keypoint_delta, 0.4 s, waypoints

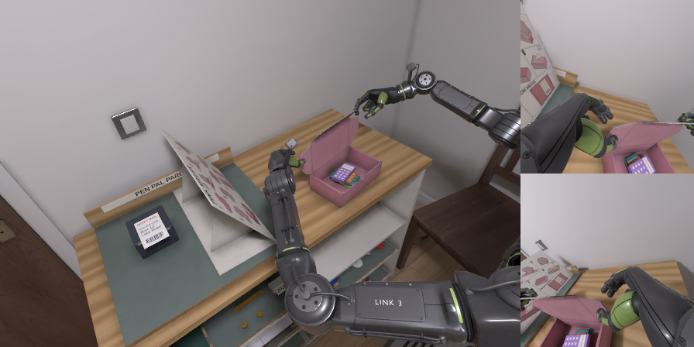R 298 606 974, -71 47 -52, -59 0 81, 29, tips 15 25 124, 24 69 126, 6 69 125, -10 41 66, -21 39 60. L 41 609 754, 63 48 61, 70 -1 -71, 29, tips 15 -25 124, 24 -69 125, 7 -69 125, -10 -40 66, -22 -39 60. Base. Camera 785, -8 66 75, 99 12 0

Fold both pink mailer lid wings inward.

R464518479501501500505501491t500500500i500501500m500500500r500500499l500500500 L527518535506500489503500498t500500500m500500500r500500501l500500500 B500500500
